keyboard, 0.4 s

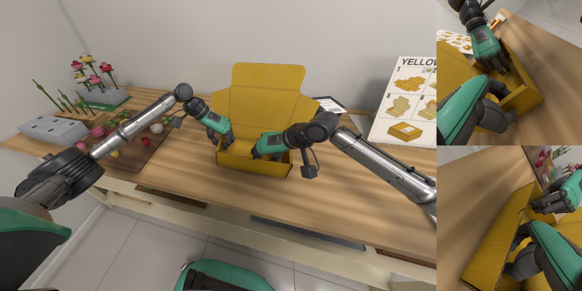R 156 412 325, 18 94 27, -95 10 29, 26, tips 15 26 125, 24 68 125, 6 67 126, -10 40 66, -21 39 59. L -2 388 374, 7 100 3, -96 6 26, 5, tips 17 -37 122, 23 -57 123, 6 -57 122, -10 -44 55, -23 -42 51. Base. Camera 1275, -3 72 69, 100 4 0

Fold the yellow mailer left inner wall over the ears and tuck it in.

R> z10 index 0 -1 0 L> x5 thumb 0 9 3 index 0 -1 1 middle 0 -1 1
